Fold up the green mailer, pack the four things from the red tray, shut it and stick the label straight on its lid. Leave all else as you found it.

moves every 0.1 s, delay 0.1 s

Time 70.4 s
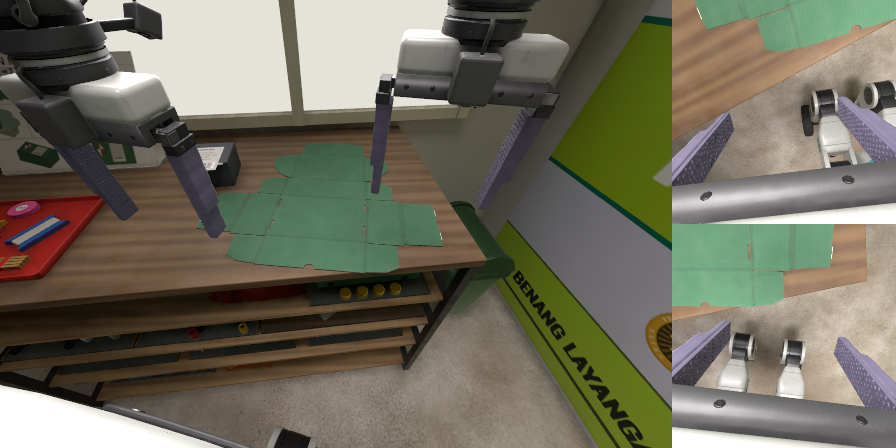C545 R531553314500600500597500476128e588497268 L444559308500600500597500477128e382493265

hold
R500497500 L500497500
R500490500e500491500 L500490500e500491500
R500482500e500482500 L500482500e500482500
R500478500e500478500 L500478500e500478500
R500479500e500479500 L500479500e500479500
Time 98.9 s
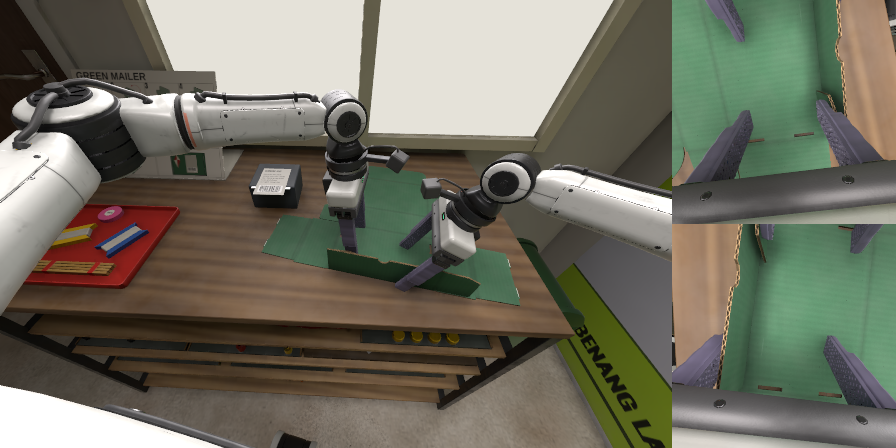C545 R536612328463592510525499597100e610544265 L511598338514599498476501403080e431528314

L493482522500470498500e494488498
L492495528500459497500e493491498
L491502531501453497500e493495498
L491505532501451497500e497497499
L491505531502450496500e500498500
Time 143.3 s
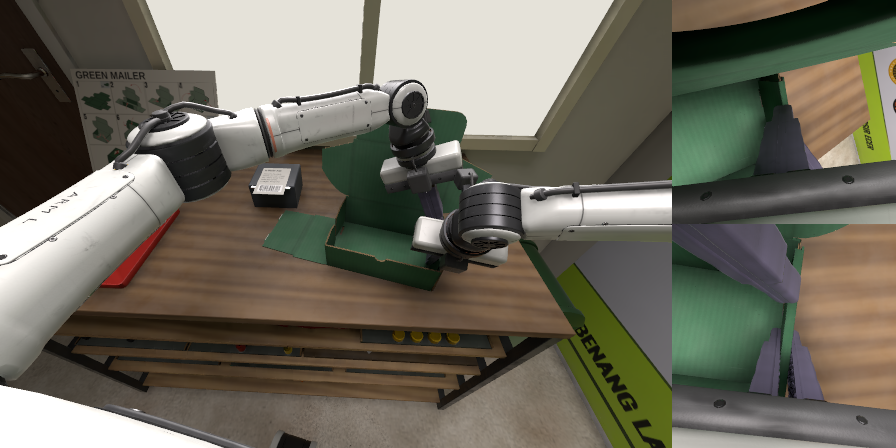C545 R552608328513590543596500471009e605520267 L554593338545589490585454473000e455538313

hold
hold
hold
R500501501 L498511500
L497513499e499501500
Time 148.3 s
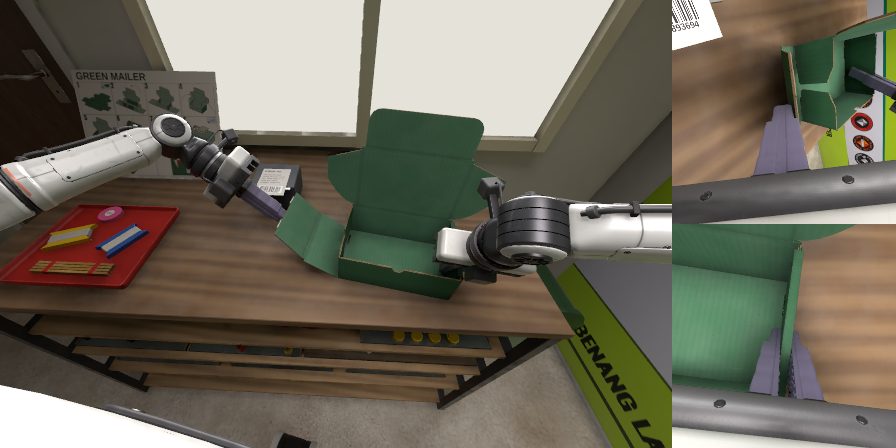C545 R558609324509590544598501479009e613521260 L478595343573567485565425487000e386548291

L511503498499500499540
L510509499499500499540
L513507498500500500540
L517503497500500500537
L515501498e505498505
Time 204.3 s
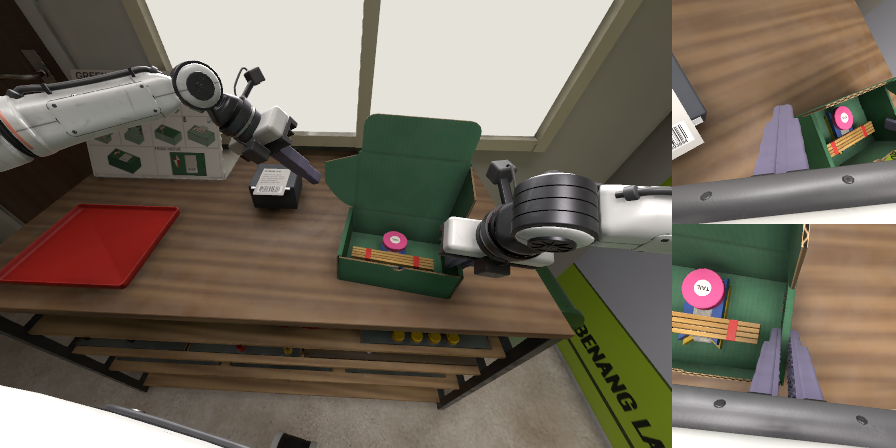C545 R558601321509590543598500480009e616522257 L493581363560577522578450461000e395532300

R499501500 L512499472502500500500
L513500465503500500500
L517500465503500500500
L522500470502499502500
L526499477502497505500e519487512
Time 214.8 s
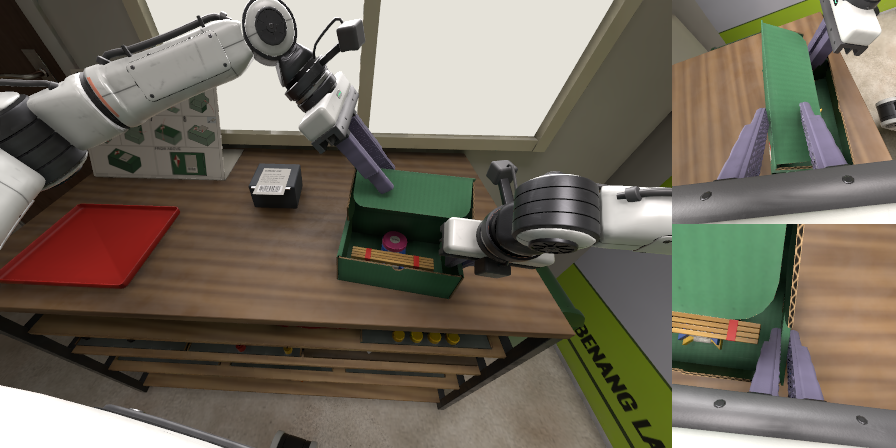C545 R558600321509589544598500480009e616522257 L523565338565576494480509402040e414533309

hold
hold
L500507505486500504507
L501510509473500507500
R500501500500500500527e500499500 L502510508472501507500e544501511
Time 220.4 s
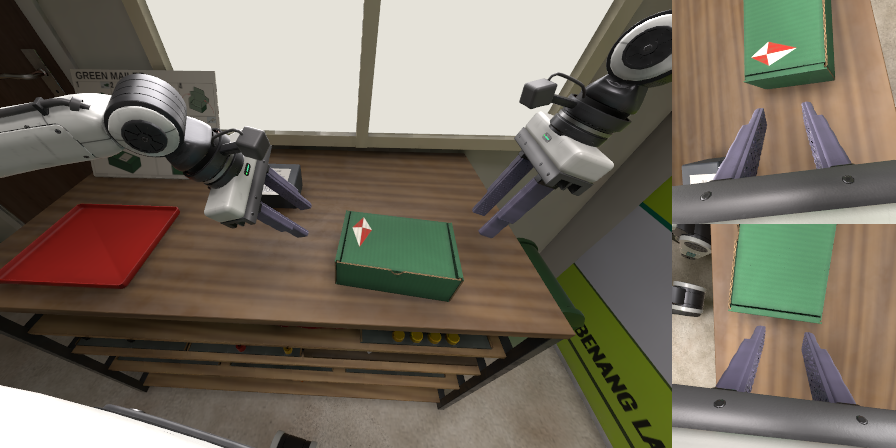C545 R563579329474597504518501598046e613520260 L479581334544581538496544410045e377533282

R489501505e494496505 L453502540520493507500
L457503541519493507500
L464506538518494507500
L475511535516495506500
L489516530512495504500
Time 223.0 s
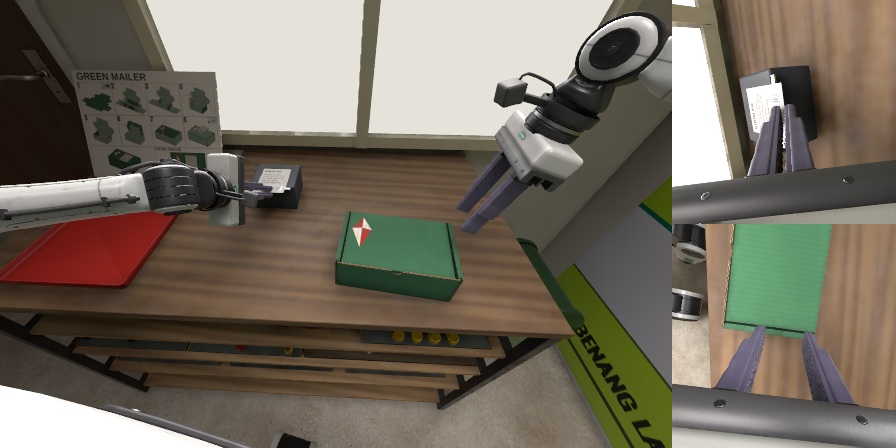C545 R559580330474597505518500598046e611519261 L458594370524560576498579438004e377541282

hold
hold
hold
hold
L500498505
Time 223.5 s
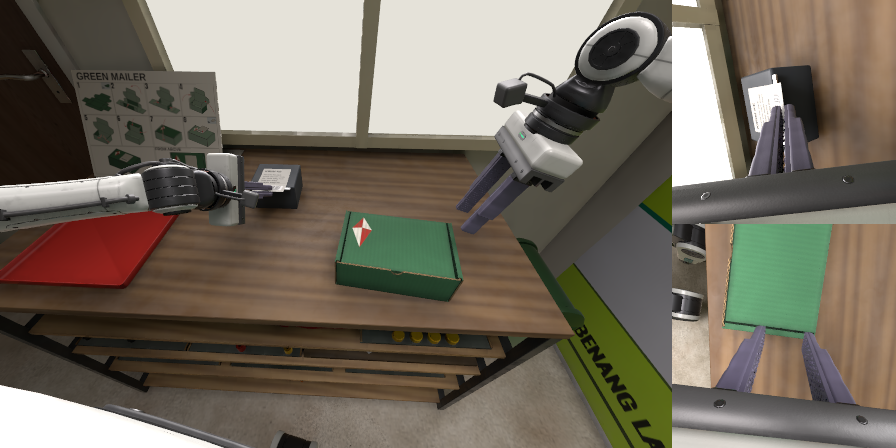C545 R559580330474597505518500598046e611519261 L458594370524560577497579439003e377541282

L500491507
L500488508
L500487508499500500500e501492503
L500480510
L501478509
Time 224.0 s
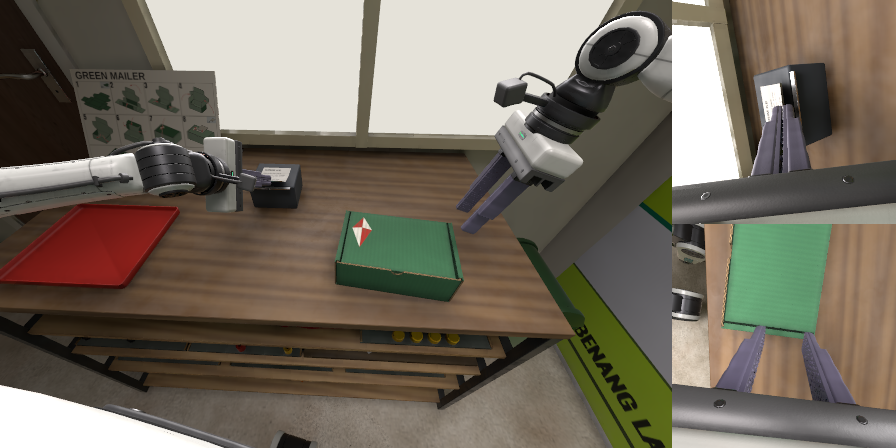C545 R559579330474597504518500598046e611519261 L458586374524560576497579438000e378537283

L501476508
L500474507
L500472505
L500472504
L500483502
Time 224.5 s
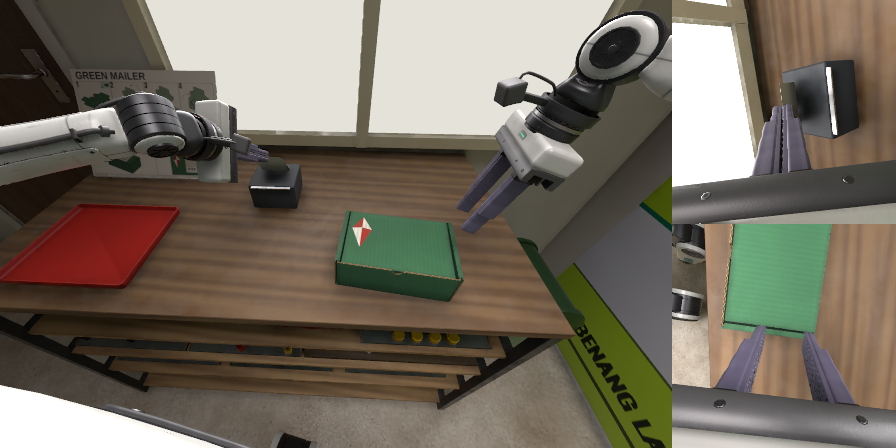C545 R559579330474597504518500598046e611519261 L458572377524561576497579438000e379534284

L500494501
hold
hold
L520500485501501500500
L539500469500502500500
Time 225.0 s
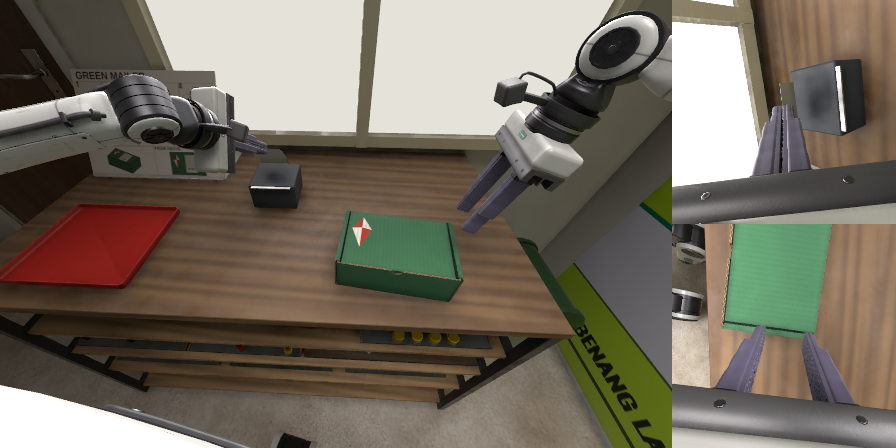C545 R559579330475597504518500598046e611519261 L461570375525560576497579438000e380533285

L546499464500502500500e518493519
L546500465500502500500
L546500464500503500500
L545500464
L545499464500502500500
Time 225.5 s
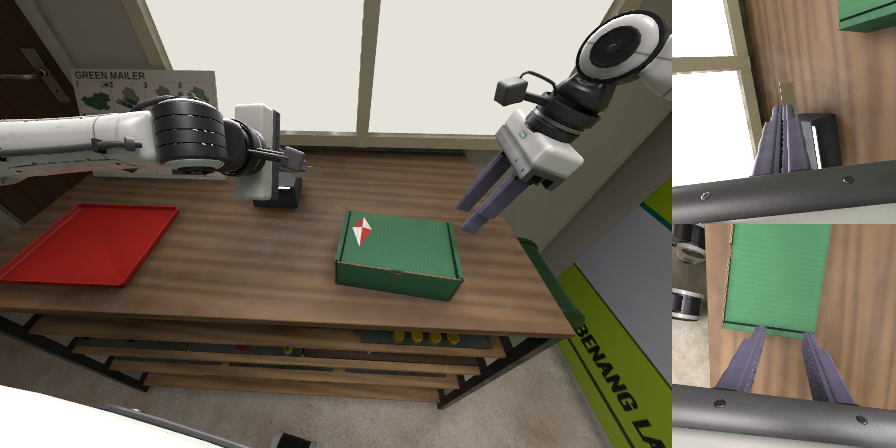C545 R559579330475597504518500598046e611519261 L486570355527560575495579439000e393531298

L546499465500503500500
L545500466499503500500e545492524
L545500467499503500500
L544500470
L543501474500502500500
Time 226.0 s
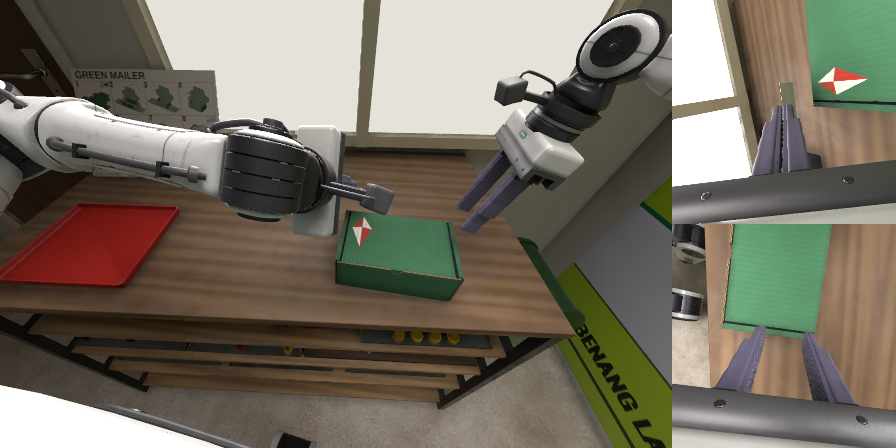C545 R559579330475597504518500598046e611519261 L511569337531560574492579439000e419527311

L542502478500503500500
L542502482
L542502484499502500500e545497503
L538502485500503500500
L523501490
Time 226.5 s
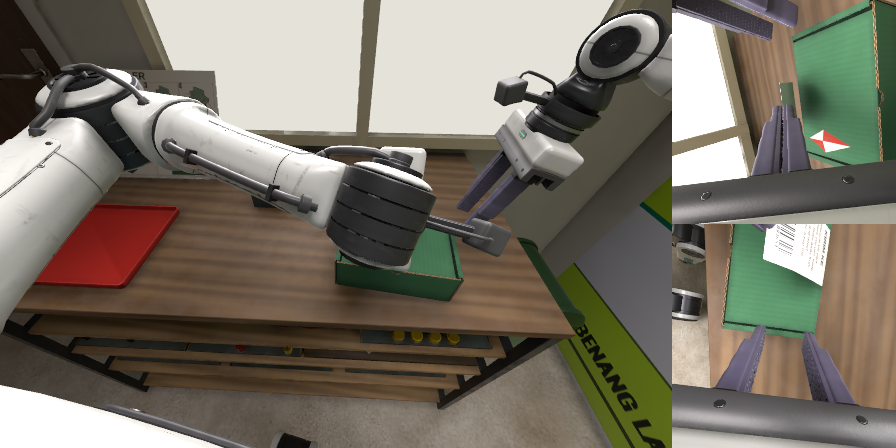C545 R559580330474597504518500598046e611519261 L533570327533560572489579439000e444527313

L508501496
hold
hold
L499508499
L499516498
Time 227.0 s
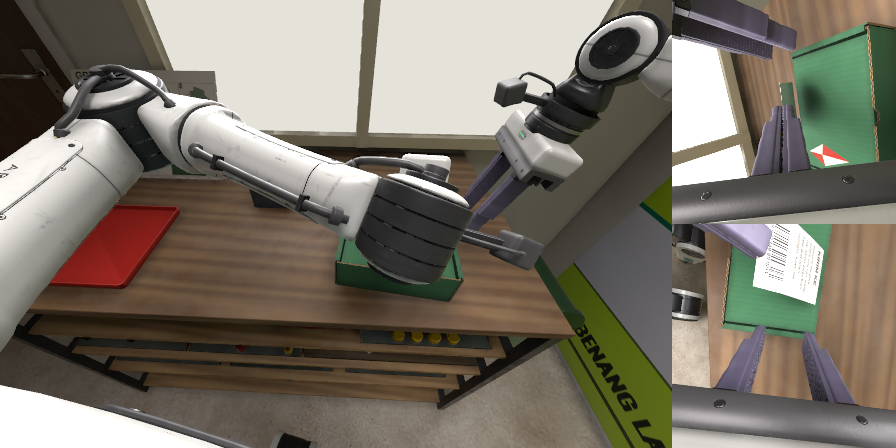C545 R559580330474597504518500598046e611519261 L535572326534560572489579440000e447528313

L499517495
R497501501 L499516491
R480503503 L498516489
R463506506500499500500 L498517489
R457509507 L498518491
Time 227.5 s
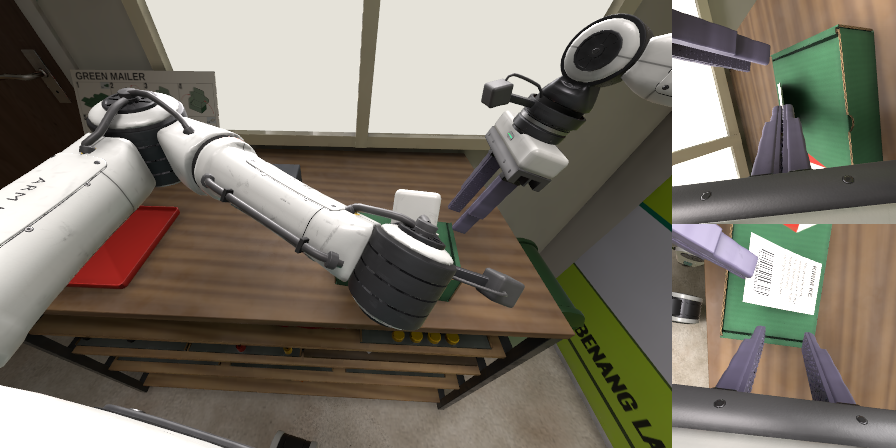C545 R550581332474597504517500598046e607519265 L534581321534560572489579440000e449533314

R460513508e478502518 L498519492
R466519507e480504516 L499518493
R472524505e484508513 L499517494
R484525503e492510507 L499510497
R495523501 L500503499499500500500
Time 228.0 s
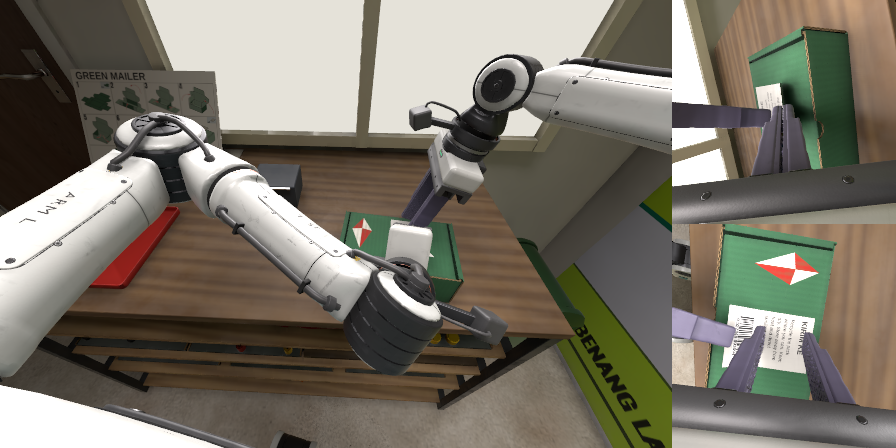C545 R534592335475597504517501598046e598522273 L534590318534560572489579440000e451538313

R500514499 L500501500
L500501500500500500513
hold
hold
hold
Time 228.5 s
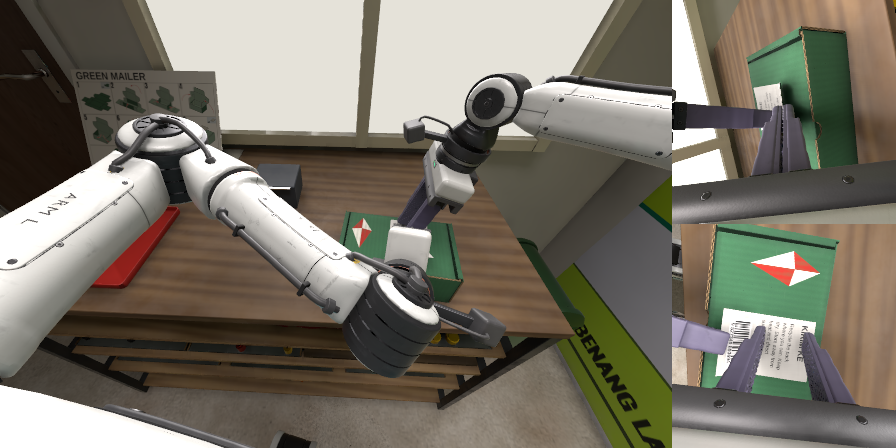C545 R534593335474597506518499598045e598523273 L534590318534560573489579440010e451539314

hold
hold
L499498499
L495492493e501493500
R500505499 L490487487499499499537
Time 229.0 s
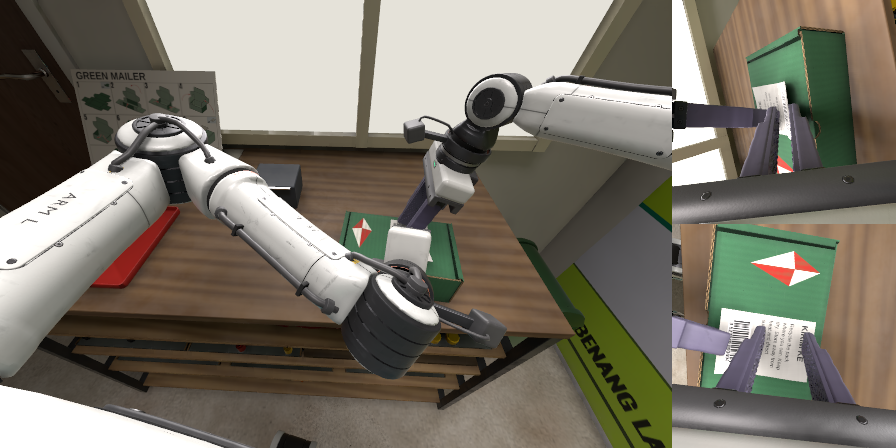C545 R534593335475597506518499598045e598523273 L533588317534560572489579440013e451537314

R500498499 L483487492496495496500
R500490497 L477490501493491493500
R498489490 L474492507491489491500
R497496483 L472493509490489490500
R499508488 L472494511490489490500
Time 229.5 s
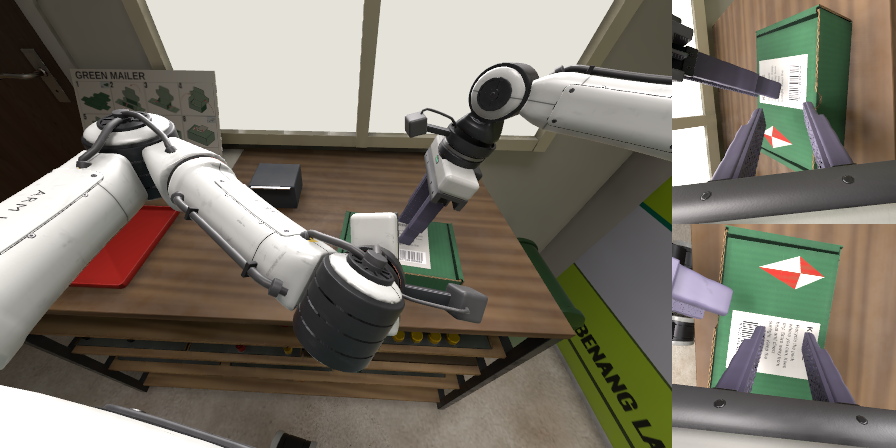C545 R533591331475597505517500598046e600522271 L520583317532565569509570430050e438539314

R500516496 L473494511491488491500
R500513499 L473494511491488491500e466500495
R500506499 L473493510491488491500
R500498500e498494500 L472493511490488490500
R500490498e499492499 L472494511490489490530
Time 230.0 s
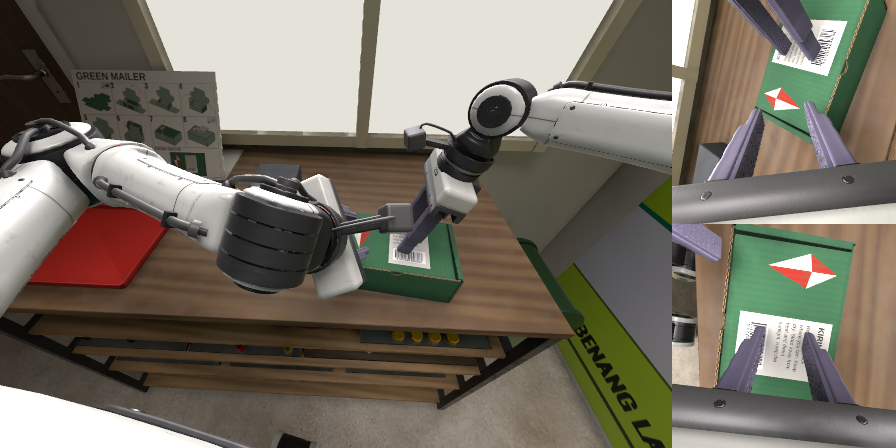C545 R533593330475597505517500598046e601522271 L505579322530571563537552424050e418540311

R498488491e503492496 L471493510491489490500
R497495484e507496494 L471493510491488491500
R498508488 L471494511491488491500
R499517496 L470494511491489490500
R500513500 L469493511490489490500
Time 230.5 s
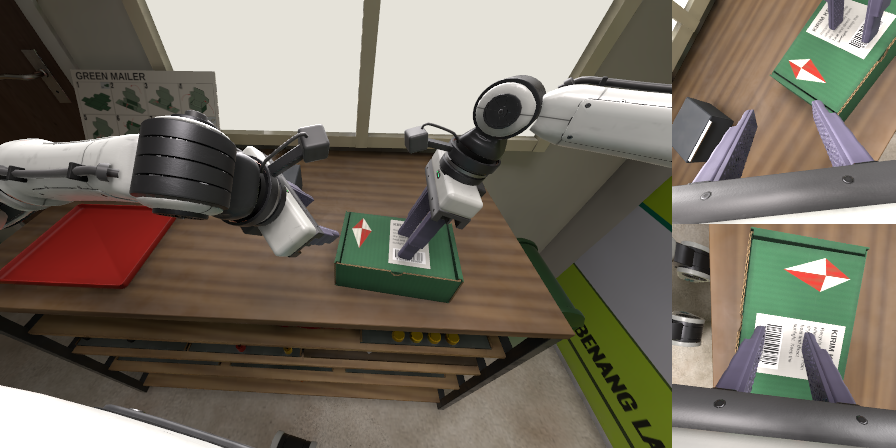C545 R532594325474597505518500598045e603522269 L489575328531576557561530427080e396541300

R500507500 L469493510490489491500
L470494511491489491500
L470494511491488491500
L470493512490488490500
L472493511491489491500
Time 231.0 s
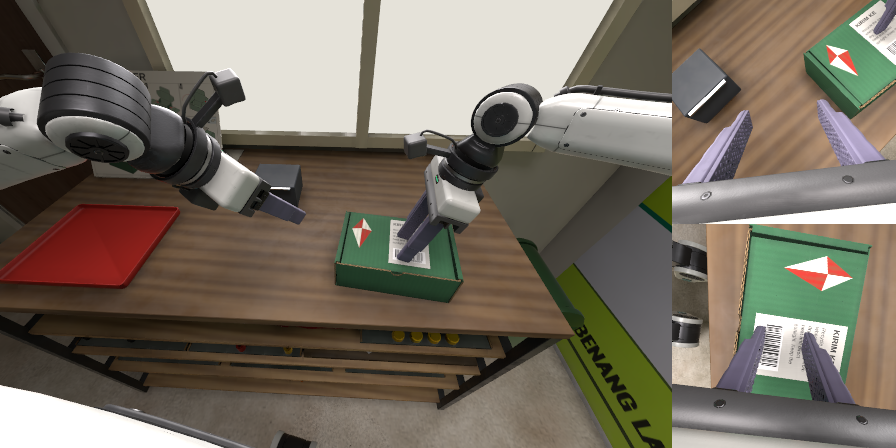C545 R532594325474597505518499598045e603522270 L472571333534580549579504439080e380539285

L483496507495494495500
L495499503498498498500
L500501501
hold
hold
hold
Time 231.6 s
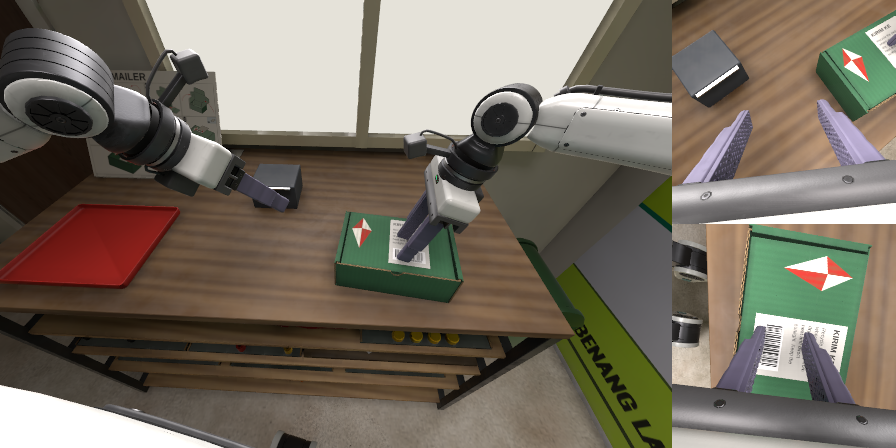C545 R532594325475597506518499598045e603522270 L468570335535581547583497444080e376539281

L500501501
hold
L501502501
hold
L500501501
hold
R501499499 L500500501
R504484498
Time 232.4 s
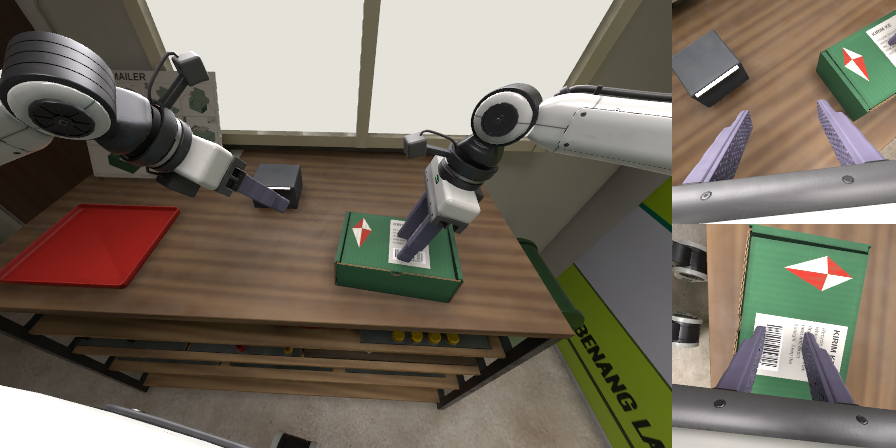C545 R532594325475597505518500598046e603522269 L468571335535581547583497444080e376539281

R514472496499500500534
R529472491500500500500e518488482
R541479487e526491474
R547482486e528495470
R549483485e526499470
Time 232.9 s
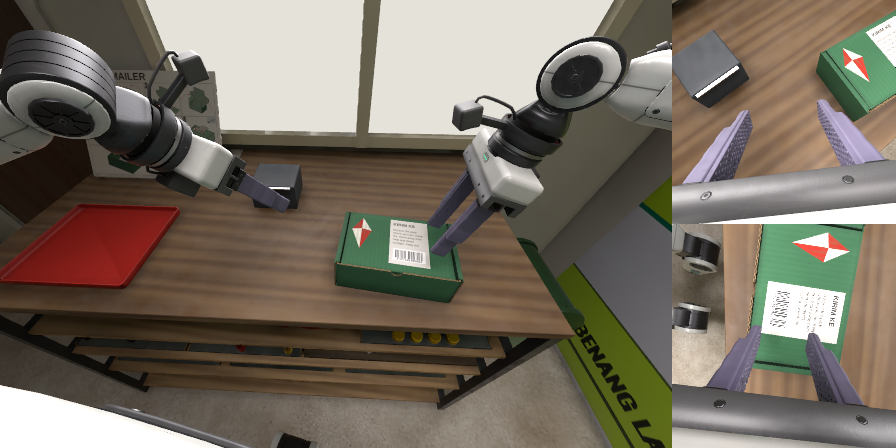C545 R549581320474597505518500598077e614518258 L468571335535581547583497444080e376539281

R550483485e524500469
R550482485e521499469
R550483485e518500470
R538487488
R518494494
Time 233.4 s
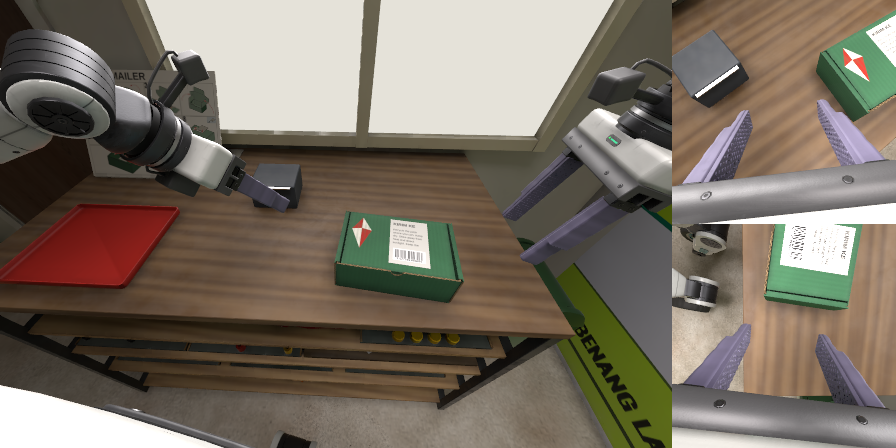C545 R575572312474596505517500598080e625518242 L468570335535581547583497444080e376539281

hold
hold
hold
hold
hold
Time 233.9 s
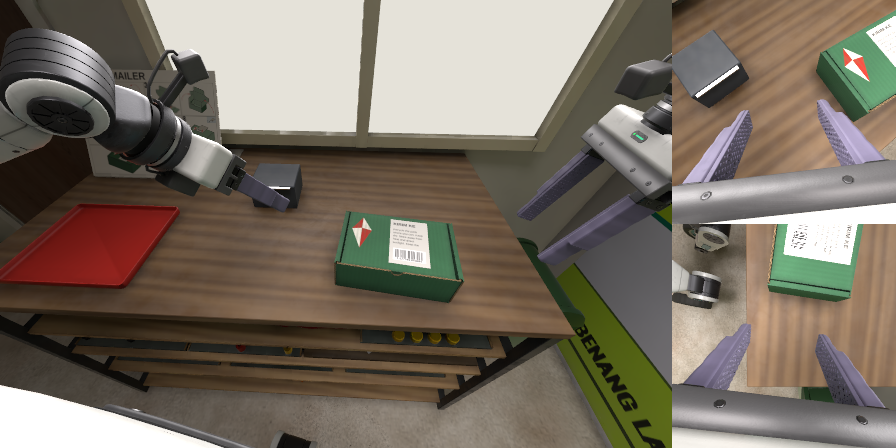C545 R576571312474597504517500598080e625518242 L468570335535581547583497444080e376539281

hold
hold
hold
hold
hold
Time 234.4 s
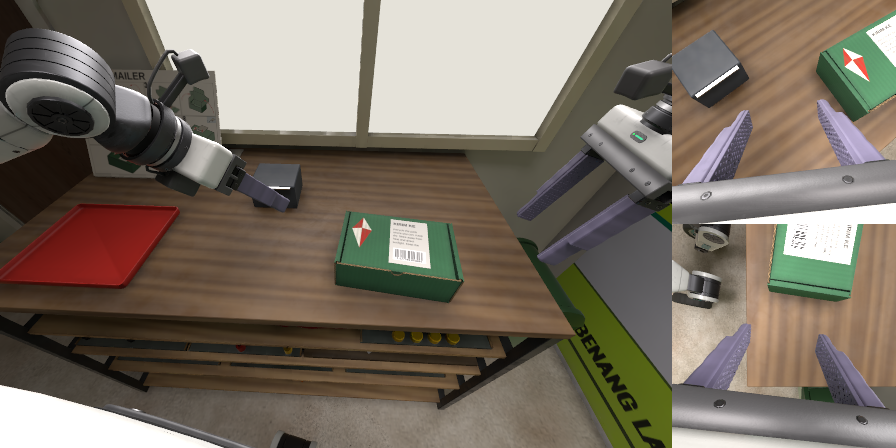C545 R576571312475597504517500598080e625518242 L468570335535581547583497444080e376539281

done
